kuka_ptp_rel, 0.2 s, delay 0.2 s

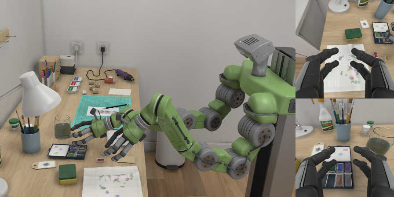R joints -28 49 40 22 -18 -59 141, 842 76 74, 92 -1 -39, -1 -100 0, 43, tips 18 -30 147, 18 29 147, -18 29 147, -18 -30 146. L joints 19 31 70 47 143 134 -150, 670 339 150, 67 0 -74, 0 -100 0, 30, tips 18 23 146, 18 -23 146, -18 -23 146, -18 23 146. Torso joints 346. Camera 630 1473 811, -7 -93 -37, -100 5 5

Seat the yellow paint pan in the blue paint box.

R: PTP_REL {A1 2.51, A2 -5.62, A3 10.29, A4 1.39, A5 9.59, A6 -11.07, A7 -2.12}
R: GRIP(78.5)
L: PTP_REL {A1 -3.15, A2 -4.37, A3 -0.10, A4 5.60, A5 1.39, A6 -3.24, A7 3.89}
L: GRIP(30.1)
